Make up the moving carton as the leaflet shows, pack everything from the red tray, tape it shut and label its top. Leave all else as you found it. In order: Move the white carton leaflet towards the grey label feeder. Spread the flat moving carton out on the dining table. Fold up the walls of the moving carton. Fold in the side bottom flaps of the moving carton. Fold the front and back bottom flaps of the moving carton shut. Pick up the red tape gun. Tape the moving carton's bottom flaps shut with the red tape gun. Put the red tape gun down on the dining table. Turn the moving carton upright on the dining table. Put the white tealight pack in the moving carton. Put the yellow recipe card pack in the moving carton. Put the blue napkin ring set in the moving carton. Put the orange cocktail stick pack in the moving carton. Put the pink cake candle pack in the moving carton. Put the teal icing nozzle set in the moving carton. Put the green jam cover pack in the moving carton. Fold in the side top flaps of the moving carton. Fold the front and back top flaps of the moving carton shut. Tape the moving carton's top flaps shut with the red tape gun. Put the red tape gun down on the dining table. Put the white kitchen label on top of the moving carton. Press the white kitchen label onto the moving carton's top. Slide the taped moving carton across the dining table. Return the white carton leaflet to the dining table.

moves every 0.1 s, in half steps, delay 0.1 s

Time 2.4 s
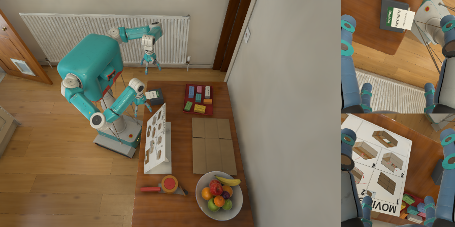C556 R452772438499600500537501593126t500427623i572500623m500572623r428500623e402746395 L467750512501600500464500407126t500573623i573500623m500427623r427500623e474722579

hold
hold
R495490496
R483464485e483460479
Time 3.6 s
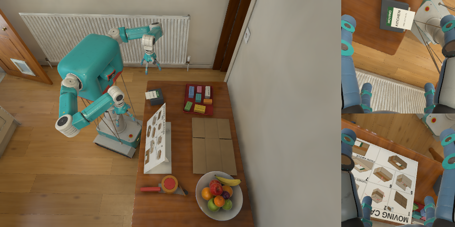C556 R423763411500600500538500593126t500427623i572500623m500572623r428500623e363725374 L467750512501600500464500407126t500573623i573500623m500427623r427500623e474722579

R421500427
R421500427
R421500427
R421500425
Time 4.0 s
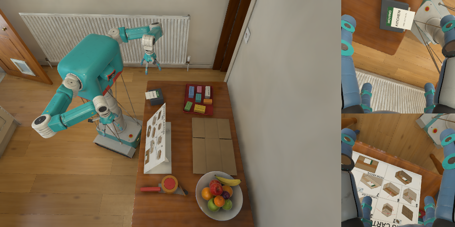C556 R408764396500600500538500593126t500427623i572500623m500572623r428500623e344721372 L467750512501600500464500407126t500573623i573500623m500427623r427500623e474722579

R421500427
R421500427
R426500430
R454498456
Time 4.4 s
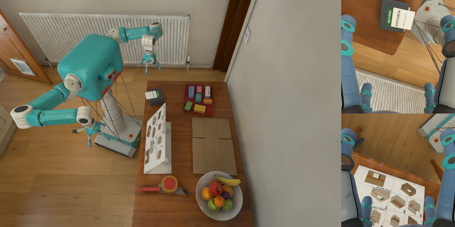C556 R389765379500600500538500593126t500427623i572500623m500572623r428500623e317708382 L467750512501600500464500407126t500573623i573500623m500427623r427500623e474722579

hold
R498498499
hold
B500500499
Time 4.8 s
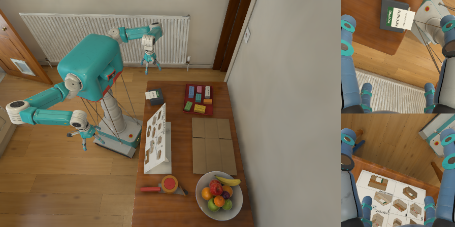C556 R387765377500600500538500593126t500427623i572500623m500572623r428500623e315707384 L467750512501600500464500407126t500573623i573500623m500427623r427500623e474722579

B500500493
B500500480
L498498499 B500500464
B500499452
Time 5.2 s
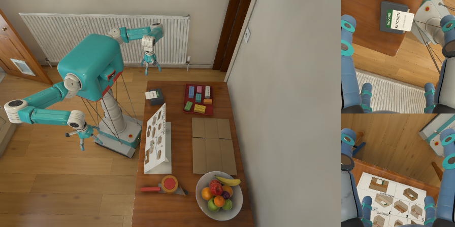C556 R380765376500600500543500590126t500427623i572500623m500572623r428500623e309707387 L467750507501600500459500409126t500573623i573500623m500427623r427500623e478722574

R496498499 B500497443
L501498498 B500496434
B500494428
R498496501 B500492427
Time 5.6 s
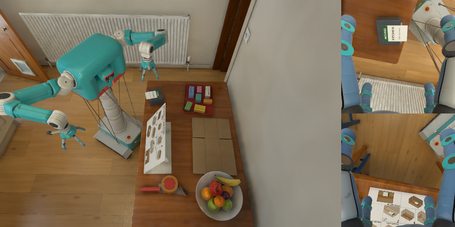C556 R353765377500600500559500581126t500427623i572500623m500572623r428500623e286707401 L464750489501600500443500418126t500573623i573500623m500427623r427500623e487722552

B500490430
L500498500 B500488433
B501486439
B502484450
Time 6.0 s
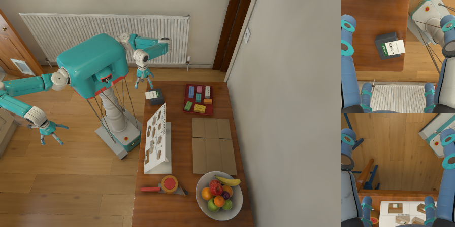C556 R326764383500600500574500567126t500427623i572500623m500572623r428500623e265707421 L457750471501600500427500431126t500573623i573500623m500427623r427500623e492722528

B502482464
R502498499 B501480480
B500479491
B505479491
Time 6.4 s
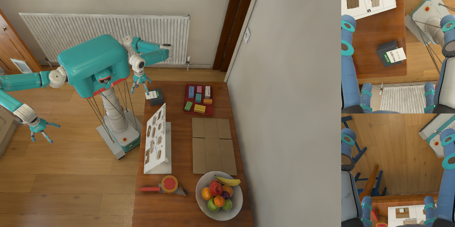C556 R317765386500600500579500562126t500427623i572500623m500572623r428500623e259707428 L454750463500600500422500437126t500573623i573500623m500427623r427500623e494722518

B515478480
B527478480
B538479475
B547480465
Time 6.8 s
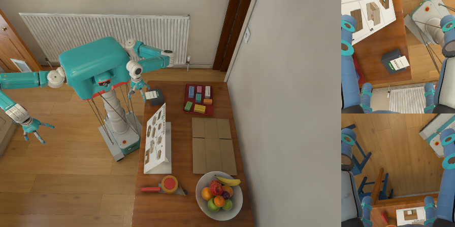C556 R307765383500600500586500551126t500427623i572500623m500572623r428500623e255707432 L453750443501600499415500447126t500573623i573500623m500427623r427500623e499722493

B553479454
B557478449
B560477446
R498498501 B561475448
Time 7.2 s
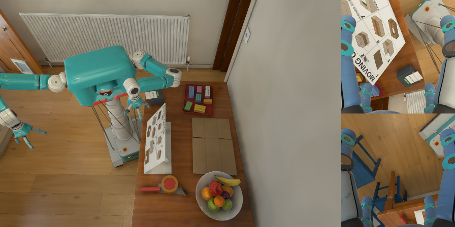C556 R295764377500600500594500533126t500427623i572500623m500572623r428500623e254707436 L450750407500600499406500465126t500573623i573500623m500427623r427500623e505722445

B557475453
B549474461
R499496504 B541473473
B531471486
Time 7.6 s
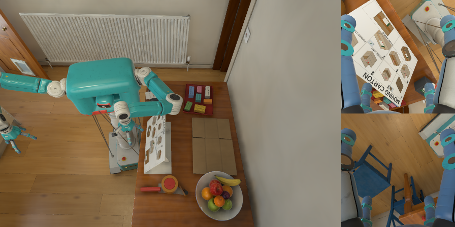C556 R284765373500600500599500515126t500427623i572500623m500572623r428500623e254707439 L442750373500600500401500483126t500573623i573500623m500427623r427500623e503722402

B519470499
R501496504 L500496506 B507469512
B500468524
R503496505499498502500 B499469526
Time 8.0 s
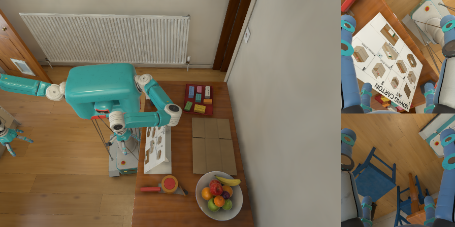C556 R285764368500600500599500514126t500427623i572500623m500572623r428500623e255707434 L442750367500600499401500484126t500573623i573500623m500427623r427500623e504722394

B499470526
B500470538
L503498503 B501471544
B503472554
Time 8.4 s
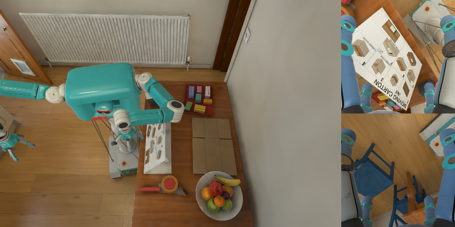C556 R290764359499600500598501521126t500427623i572500623m500572623r428500623e256707423 L448750368500600499402500478126t500573623i573500623m500427623r427500623e507722399

R500498500 B504474563
B505475575
R502498499 B507477584
B508479588
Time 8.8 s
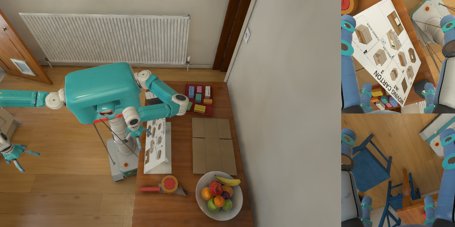C556 R303765344499600500595501532126t500427623i572500623m500572623r428500623e261707406 L458750372500600499406500467126t500573623i573500623m500427623r427500623e512722408

R502498501 B508481595
L502498501 B509484598
B511487598
B512489601
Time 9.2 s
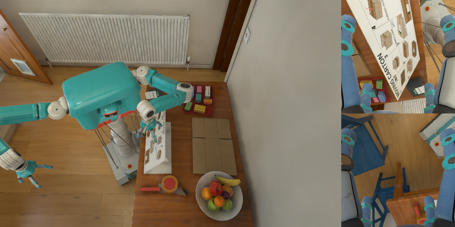C556 R329764323499600500586501552126t500427623i572500623m500572623r428500623e274707374 L475750383501600499415500447126t500573623i573500623m500427623r427500623e520722429

B513492604
R502498501 L501498502 B514495603
B514498600
B515501596
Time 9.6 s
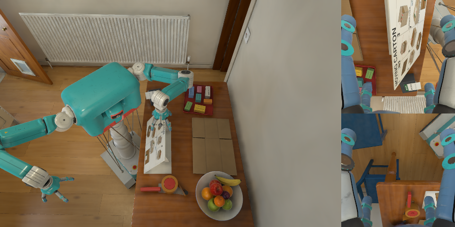C556 R366765304499600500569501572126t500427623i572500623m500572623r428500623e298707341 L491750400501600500431500427126t500573623i573500623m500427623r427500623e523722455

B516504590
L502498501 B516507582
B516509576
B516511567
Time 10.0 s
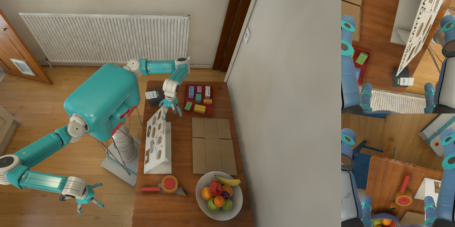C556 R414765295499600500544501590126t500427623i572500623m500572623r428500623e343707307 L504750424501600500456500410126t500573623i573500623m500427623r427500623e517722490

L500498500 B515514553
R498498501 B513516542
B511518533
B508520526
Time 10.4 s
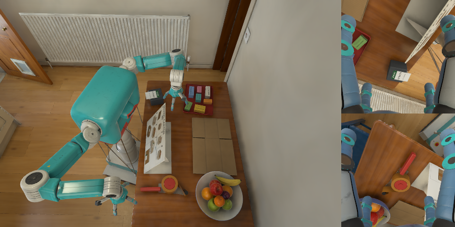C556 R447765296499600499526501597126t500427623i572500623m500572623r428500623e376707294 L511750440501600500475500403126t500573623i573500623m500427623r427500623e510722508

L498498499 B506522519
B504523513
R498498499 L501498498 B501524506
B499525504
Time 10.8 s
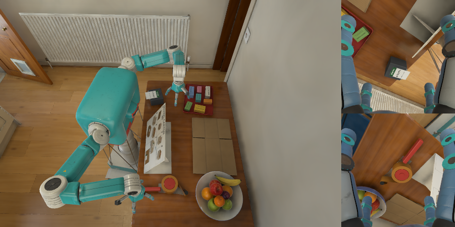C556 R462765298499600499518501598126t500427623i572500623m500572623r428500623e390707291 L514750446500600500483500402126t500573623i573500623m500427623r427500623e508722514

B498525504
hold
hold
hold
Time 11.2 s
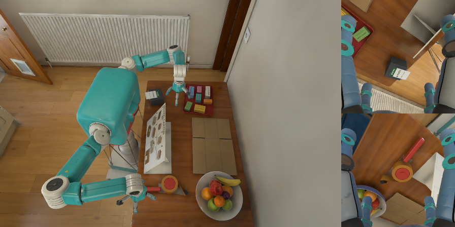C556 R462765298499600499518501598126t500427623i572500623m500572623r428500623e391707290 L514750447501600500483500401126t500573623i573500623m500427623r427500623e508722514

R496496501
hold
hold
L491498479495524496500t500497500i496500500m500504500r504500500e497480497 B500500500
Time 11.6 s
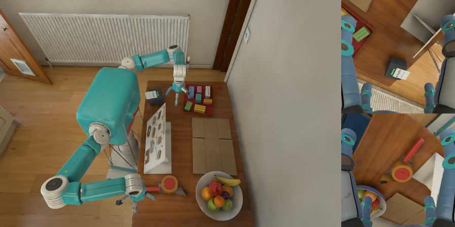C556 R462765298499600499518501598126t500427623i572500623m500572623r428500623e391707291 L514750447501600500483500401126t500573623i573500623m500427623r427500623e508722514

L484498460489548495500t500488500i488500500m500512500r512500500e493462494
L484500452486556496500t500488500i488500500m500512500r512500500e492458492
R499498502 L479502457486556496500t500490500i489500500m500511500r511500500e498480485
R499496504 L476504460486556496500t500494500i489500500m500511500r511500500
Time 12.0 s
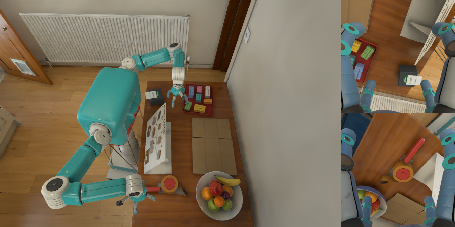C556 R462765298499600499518501598126t500427623i572500623m500572623r428500623e391707290 L511750437502600491446494416106t500560623i560500623m500440623r440500623e507715511

L481508455486556498500t500495500i489500500m500511500r511500500
R501498498 L486512453485556502500t500495500i489500500m500511500r511500500
L486512453485556502500t500494500i489500500m500511500r511500500
R494496500 L483512454485558502500t500493500i489500500m500511500r511500500
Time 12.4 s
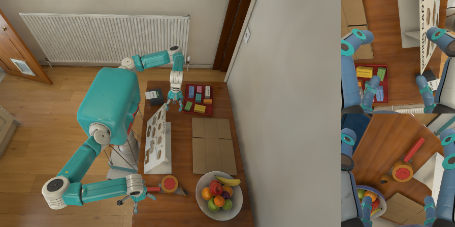C556 R463765298499600499518501598126t500427623i572500623m500572623r428500623e391707290 L507753427496598481417486447087t500553624i547500624m500453624r453500624e509721506

R494498500 L482514454486558505500t500492500i488500500m500512500r512500500
L485518455488556507500t500491500i488500500m500512500r512500500
R498498499 L487518455488556507500t500491500i495500500m500505500r505500500
L485518455488556507500t500489500i495500500m500505500r505500500
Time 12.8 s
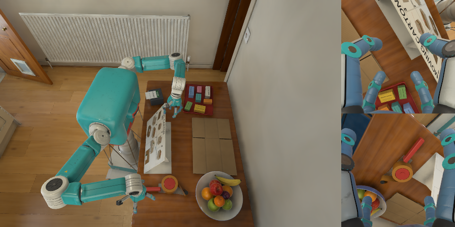C556 R462765298499600499518501598126t500427623i572500623m500572623r428500623e391707290 L504757417482596477403479488064t500542624i534500624m500466624r466500624e510728498

L483518456489556509500t500497499i497500499m500503499r503500499
L484522458491558510500t500491498i483500495m500517495r517500495
L488526461491558510500t500496500i499500500m500501500r501500500
L489528464492556512500t500496501
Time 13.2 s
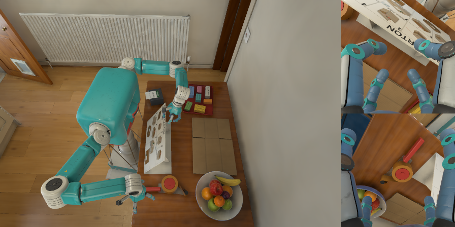C556 R462765298499600499518501598126t500427623i572500623m500572623r428500623e391707291 L501763407465592482409472532045t500533622i525500621m500475621r475500621e510735486

L489528466495556511500
L490530475497558510500t500499500e485500442
L495528486498554508500e486490453
L500526494498534508500
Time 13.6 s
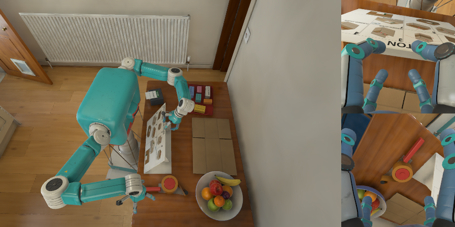C556 R462765298499600499518501598126t500427623i572500623m500572623r428500623e391707291 L499770402453588497433467566050t500532623i531500623m500469623r469500623e507736473

L499526498498516508500
L498516499
hold
hold
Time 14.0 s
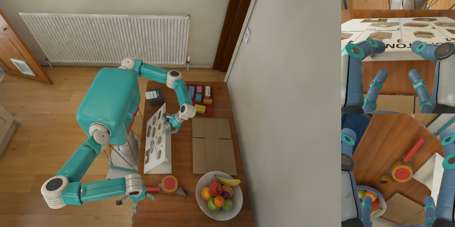C556 R462765298499600499518501598126t500427623i572500623m500572623r428500623e391707291 L499773402450587500439465571050t500532623i531500623m500469623r469500623e506738470

hold
L499498502
hold
L496504507
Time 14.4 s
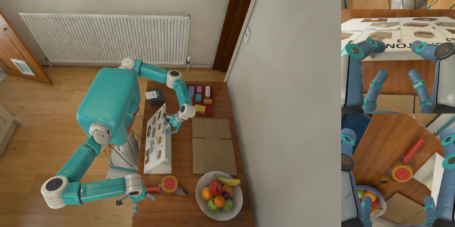C556 R462765298499600499518501598126t500427623i572500623m500572623r428500623e391707291 L499773402450587500439465571050t500532623i531500623m500469623r469500623e506738471

L493518517
L488528520
L484534514
L481532507
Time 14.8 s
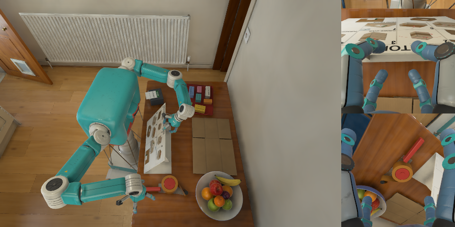C556 R462765298499600499518501598126t500427623i572500623m500572623r428500623e391707291 L497778405450587500439465571050t500532623i531500623m500469623r469500623e507741474

L481528503
L483524502t500495500i495500500m500505500r506500500
L484524500
L488516499t500495500i494500500m500506500r506500500
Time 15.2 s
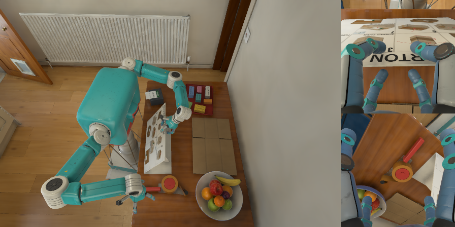C556 R462765298499600499518501598126t500427623i572500623m500572623r428500623e391707291 L493786406450587500439465571044t500528623i528500623m500472623r472500623e507746476

L494506500t500496499i494500498m500506498r506500498
Lt500488495i483500493m500517493r516500493
Lt500497499i495500498m500505498r505500498
Lt500491497i487500495m500513495r513500495
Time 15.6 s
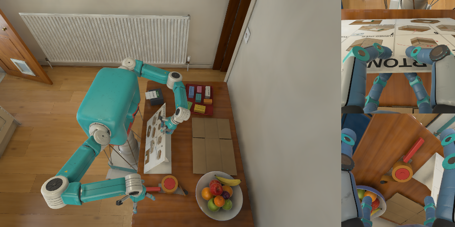C556 R462765298499600499518501598126t500427623i572500623m500572623r428500623e391707291 L493787406450587500439465571023t500520620i517500619m500483619r484500619e507747477

Lt500501503i502500504m500498504r498500504
Lt500500503r498500504
Lt500500503i508500504m500498504r498500504
Lt500496501m500503501r503500501
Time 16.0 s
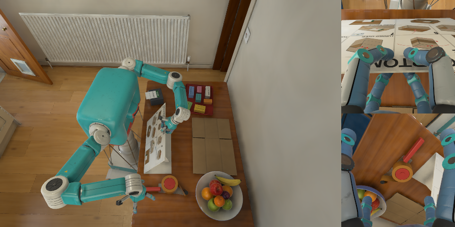C556 R462765298499600499518501598126t500427623i572500623m500572623r428500623e391707291 L493787406450587500439465571023t500519623i519500623m500482623r483500623e507747477

Lt500494500i504500500m500505500r505500500
Lt500494500m500506500r506500500
Lt500494500m500505500r505500500
Lt500499499m500506500r506500500
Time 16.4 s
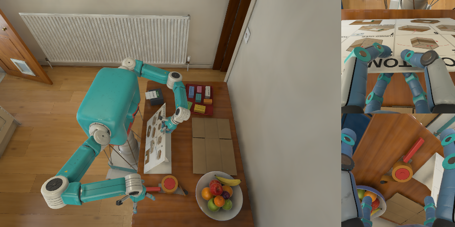C556 R462765298499600499518501598126t500427623i572500623m500572623r428500623e391707291 L492787406450587500439465571012t500513624i522500623m500488624r489500624e507747477

Lm500506500r506500500
Lm500506500r506500500
Lt500498499i498500499m500506498r506500498
Lt500487493i482500492m500518488r518500488
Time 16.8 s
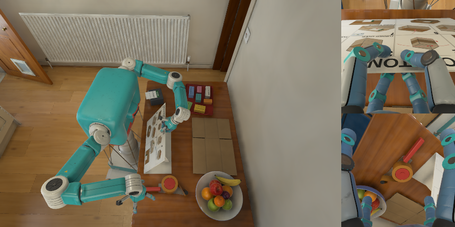C556 R462765298499600499518501598126t500427623i572500623m500572623r428500623e391707291 L493787406450587500439465571008t500514623i522500623m500492624r493500625e507747477

Lt500482490i476500488m500524482r524500482
Lt500482489i479500488m500524480r524500480
Lt500481487i483500489m500528476r528500476
Lt500479485i480500486m500531472r531500472
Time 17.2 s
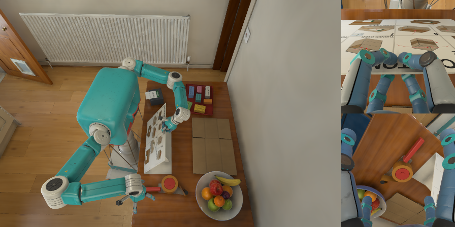C556 R462765298499600499518501598126t500427623i572500623m500572623r428500623e391707291 L493787406450587500439465571002t500510622i511500618m500494623r495500623e507747477

Lm500531472r531500471
Li479500485m500532470r532500470
Lt500478484i478500484m500533469r533500469
Lm500533468r533500468
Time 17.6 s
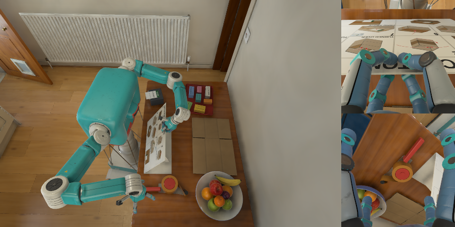C556 R462765298499600499518501598126t500427623i572500623m500572623r428500623e391707291 L493787406450587500439465571002t500509621i510500618m500494622r495500623e507747477

L498492501t500478483i477500483m500534467r534500467
Lt500477482i476500482m500534465r534500465
Li476500481m500535464r535500464
Li475500480m500535463r536500463
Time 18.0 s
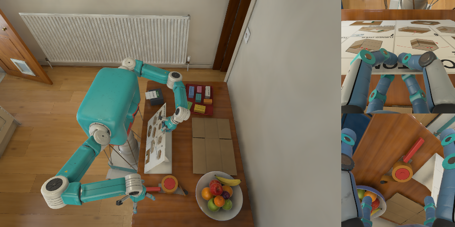C556 R462765298499600499518501598126t500427623i572500623m500572623r428500623e391707291 L492787406450587500439465571001t500509621i510500618m500494622r495500623e507747477

Lt500476481m500536462r536500462
L500490500t500475480i474500478m500537460r537500460
L500456500i473500478m500537459r537500459
L498420501t500475479i472500477m500538458r538500458
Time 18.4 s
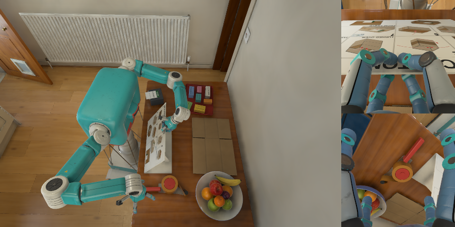C556 R462765298499600499518501598126t500427623i572500623m500572623r428500623e391707291 L493785406450587500439465571001t500509621i510500618m500494622r495500623e507747477

L497406512t500473478i471500475m500538455r538500455
L497408526t500474478e508434525
L495422548501496502500e512440549
Re500500500 L492438566501492502500e511464567
